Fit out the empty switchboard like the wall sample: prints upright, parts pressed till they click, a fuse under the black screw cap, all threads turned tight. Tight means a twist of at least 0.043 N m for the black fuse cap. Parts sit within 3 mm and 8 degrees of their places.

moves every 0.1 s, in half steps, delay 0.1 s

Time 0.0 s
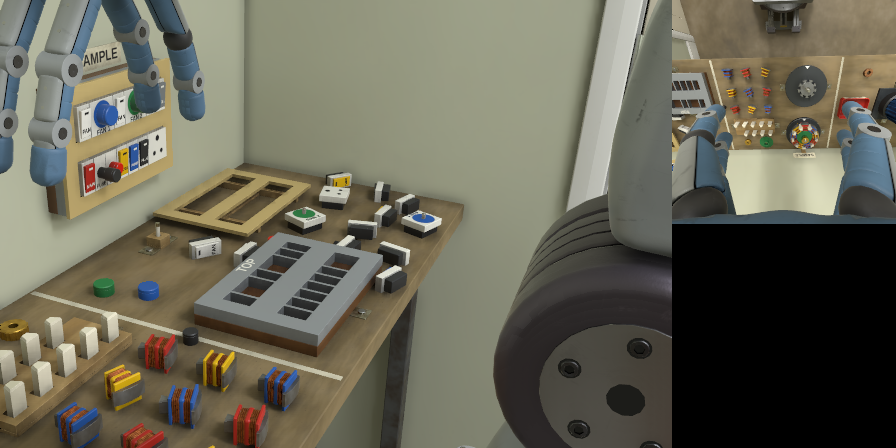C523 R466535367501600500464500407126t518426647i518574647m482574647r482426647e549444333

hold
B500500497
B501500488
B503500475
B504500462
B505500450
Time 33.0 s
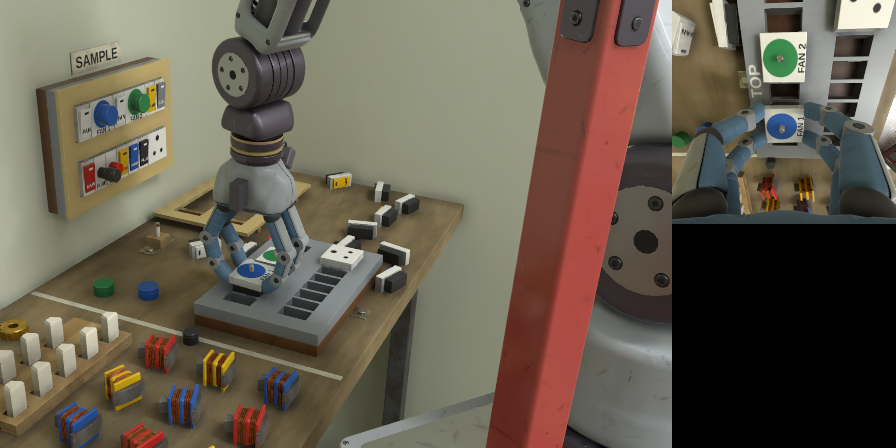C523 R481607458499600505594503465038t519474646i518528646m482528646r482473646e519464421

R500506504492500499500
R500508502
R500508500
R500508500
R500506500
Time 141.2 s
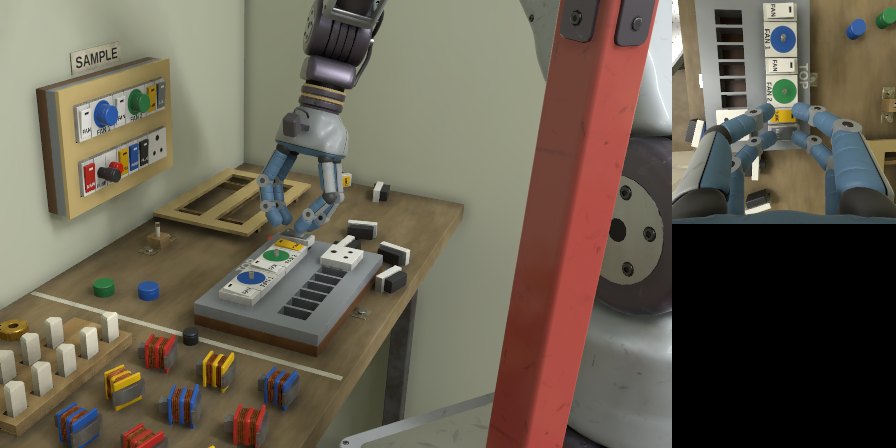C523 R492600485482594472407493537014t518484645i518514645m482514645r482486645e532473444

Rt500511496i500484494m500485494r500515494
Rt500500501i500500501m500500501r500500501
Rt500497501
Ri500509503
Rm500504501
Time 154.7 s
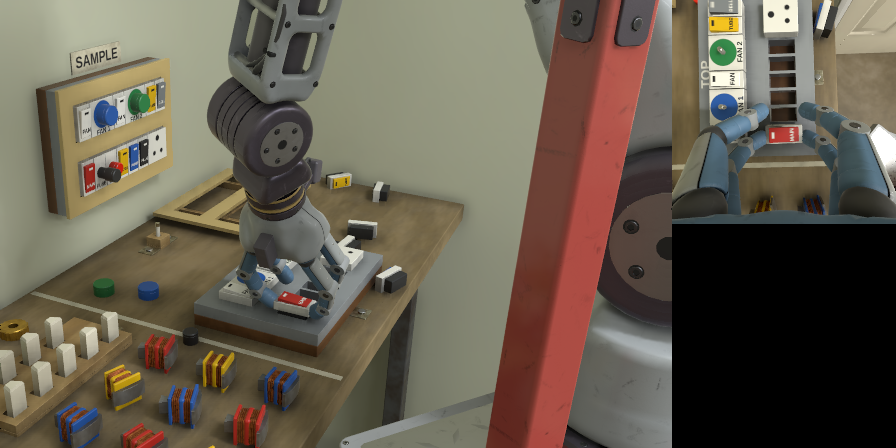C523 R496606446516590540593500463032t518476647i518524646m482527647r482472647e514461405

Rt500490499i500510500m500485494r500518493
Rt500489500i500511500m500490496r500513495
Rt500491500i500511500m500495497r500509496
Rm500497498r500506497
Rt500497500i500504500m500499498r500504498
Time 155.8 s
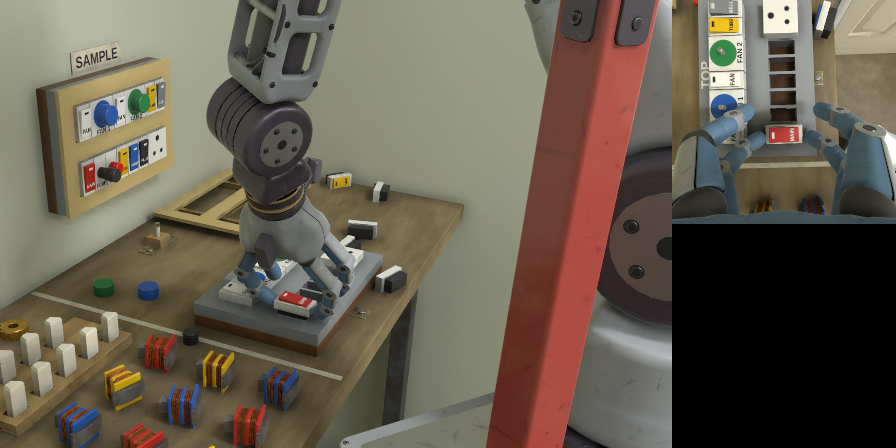C523 R496606446517590540593499463065t518459646i518541647m482534645r482469645e514461405

Rr500492501
hold
hold
hold
hold
R502492502496500504500t500504500i500496500m500496500r500504500
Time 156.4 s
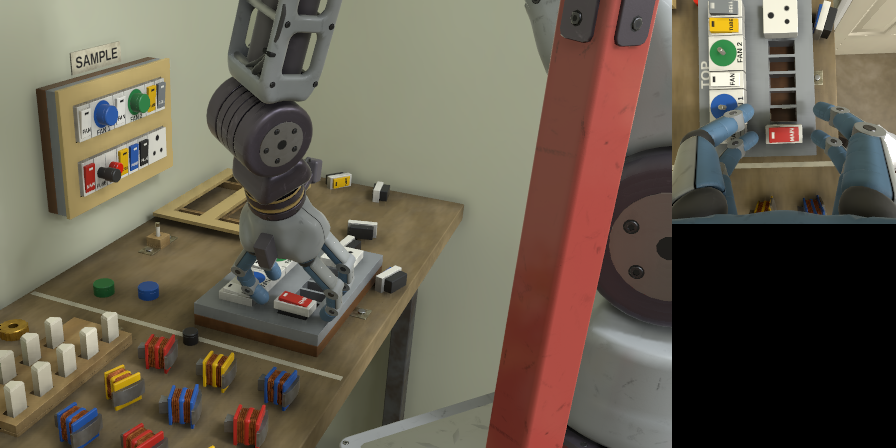C523 R496606446517590540593499463065t518459646i518541647m482541646r482460646e514461405

R502484506495500508500t500507500i500493500m500493500r500507500
R505480508493500511500t500510500i500490500m500490500r500510500
R502482506493498511500t500511500i500489500m500489500r500511500
R504482506493500511500t500511500i500488500m500488500r500512500
R502484504495500510500t500511500i500488500m500488500r500511500
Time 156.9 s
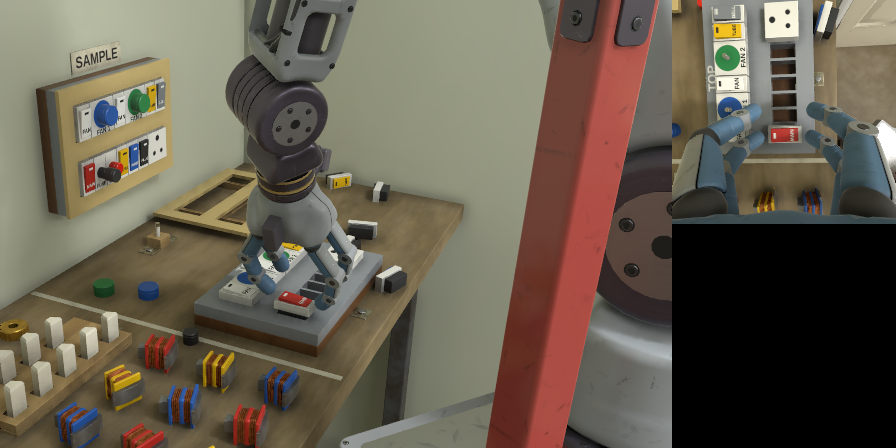C523 R496603447510593536593504463046t518469647i518532647m482532647r482469646e521457405

R502490504496500506500t500510500i500489500m500489500r500511500
Rt500510497i500486496m500486496r500514496
Rt500501500i500499500m500499500r500500501
Rt500501501i500500501m500500501r500499501
Rt500505499i500491498m500491498r500508498
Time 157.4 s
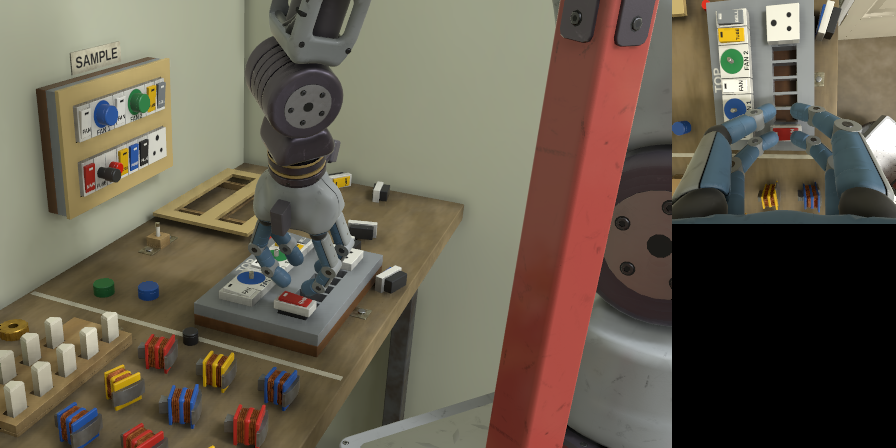C523 R496600448506594533593507463014t518484645i518515645m482515645r482485645e525455405

Rt500521490i500470485m500470485r500530485
Rt500502500i500498500m500498500r500502500
Rt500492503i500511504m500511504r500490504
hold
Rr500494502
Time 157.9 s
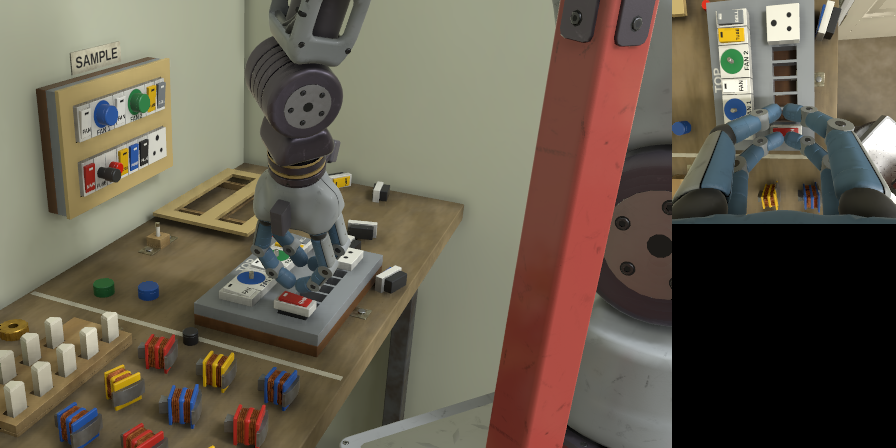C523 R496600448506594533593507463005t518488645i518509644m482510645r482489644e525455405

R500508500t500499501i500503501
R500516500
R500524500
R500526502
R502532506
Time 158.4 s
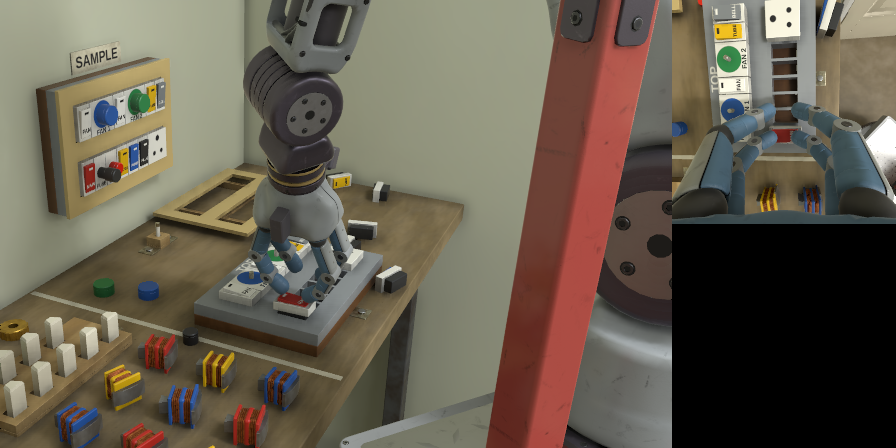C523 R496603448506594533593507463016t518484647i518516646m482516645r482483646e523457406

R503536508500500500500m500502502
R502532504m500501503
Rr500500504
R500530504m500502505
Rr500501505
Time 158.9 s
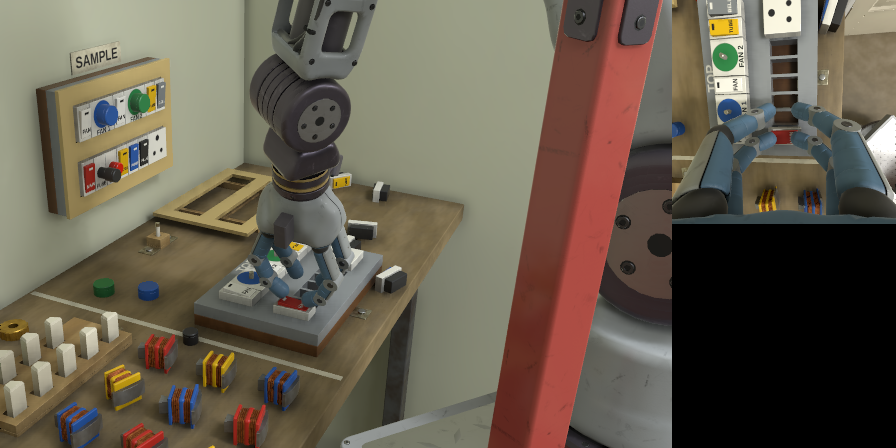C523 R497605448504595532593509463016t518484647i518516646m482515643r482483643e522458408

R500528504m500503506
R498518502m500503506r500501506
R498506502m500504506
R500488504504506494500
R503470508506514496500t500499500i500501500m500505504r500498503
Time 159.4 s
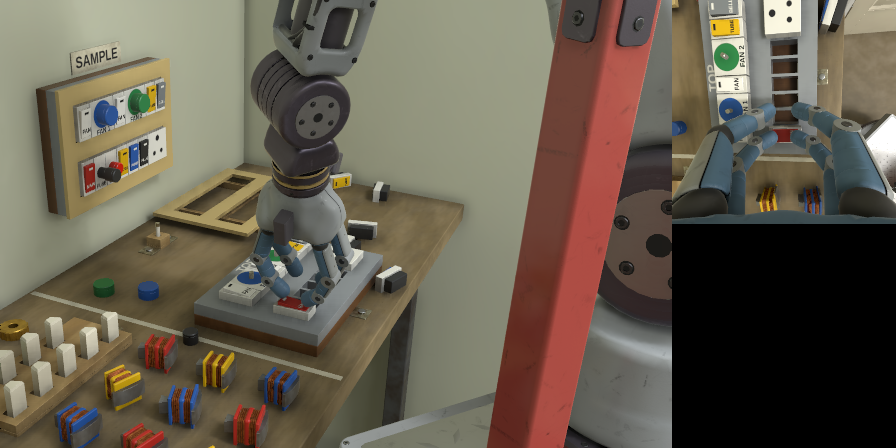C523 R496604448504595531593508463016t518484647i518516646m482515647r482485647e523457407

R510462523508538497500t500495499i500505500m500507500r500494500
R519468541510564497500t500492500i500508500m500506497r500492498
R524482556512582497500t500490500i500510500m500508496r500490497
R526490560510590495500t500489500i500511500m500510498r500489498
R527496564508594495500t500490500i500511500m500510499r500489499
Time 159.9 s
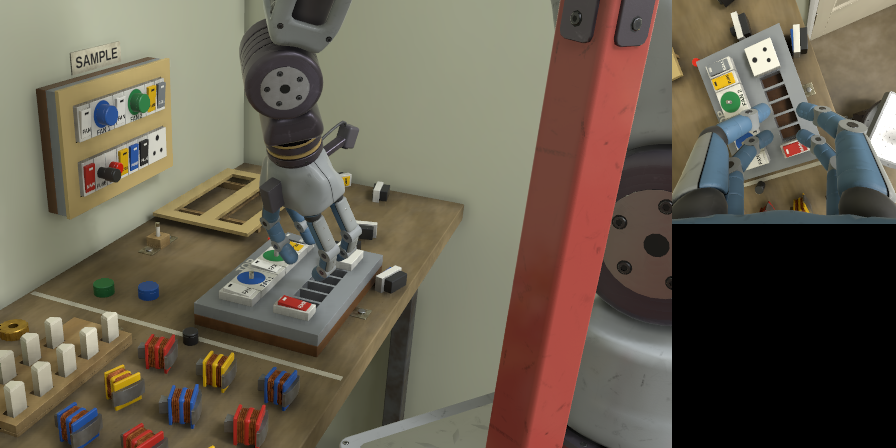C523 R500597456519593532570510430031t518476647i518523647m482524647r482477648e525456408

R525498564506596498500
R523500565506594498500
R521504567502592496500
R521506569500590496500
R521506571496590496500
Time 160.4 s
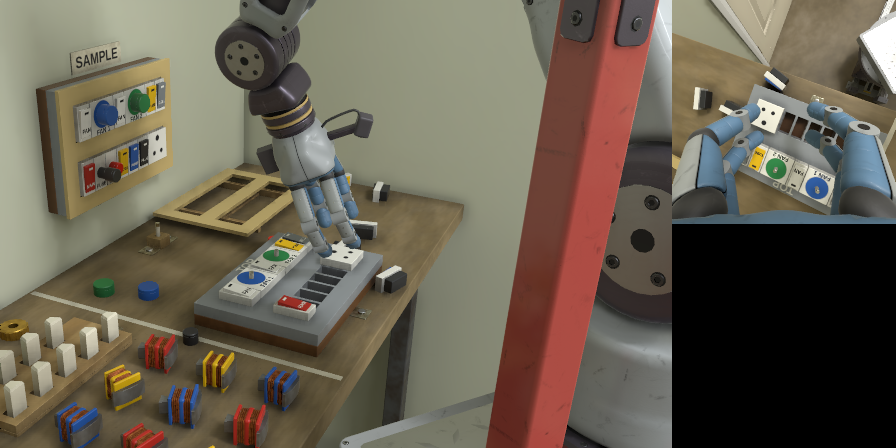C523 R507596472541591509494513401051t518466647i518534647m482534647r482466647e521465424

R521504571494590496500
R519506575492588497500
R520506577488586497500
R520510579484584499500
R522512581480582501500
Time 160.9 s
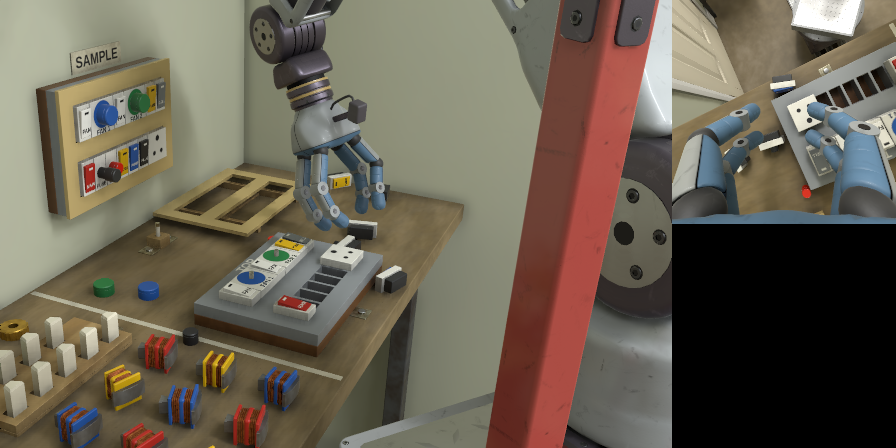C523 R511597489536588470425509435052t518466647i518534647m482534647r482466647e525480447

R524514583478578502500
R526518584476574504500
R524522583474568504500
R519522563478552504500
R513518539486532503500
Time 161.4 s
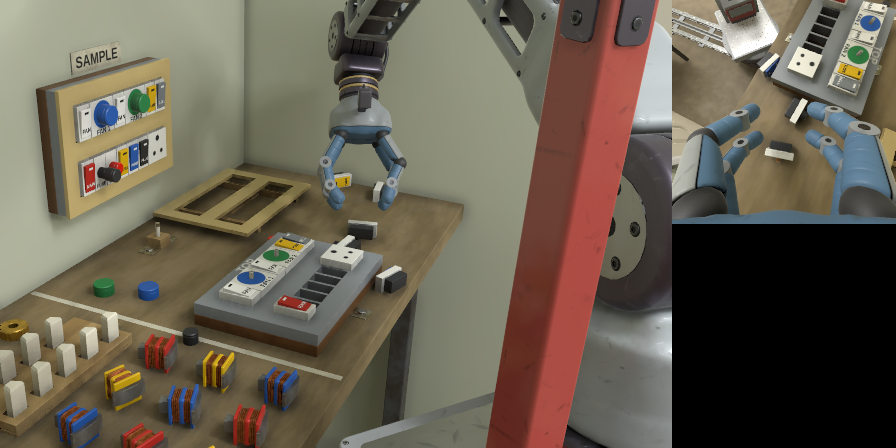C523 R516601510503578438400501497052t518466647i518534647m482534647r482466647e537505470

R505508518494516502500
hold
hold
hold
R496500500503514488500
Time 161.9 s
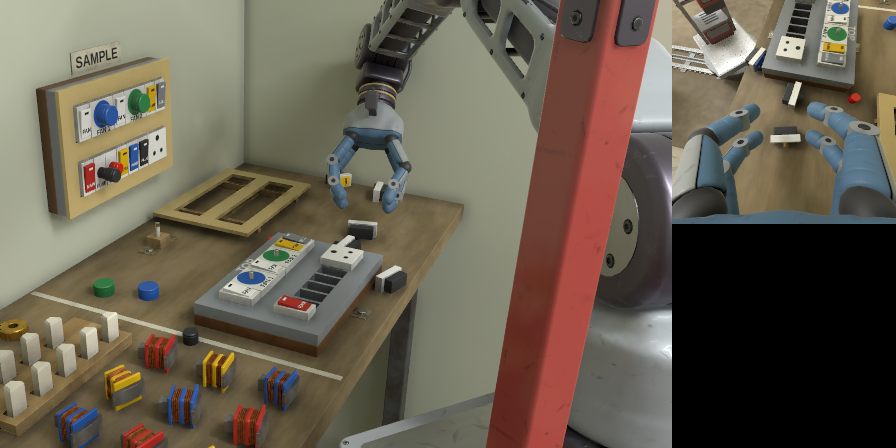C523 R517603515492574433401500513052t518466647i518534647m482534647r482466647e542514475

R492500501506532472500
R488500501509552455500
R488502501510568443500
R488502503512578439500
R488504507512582441500
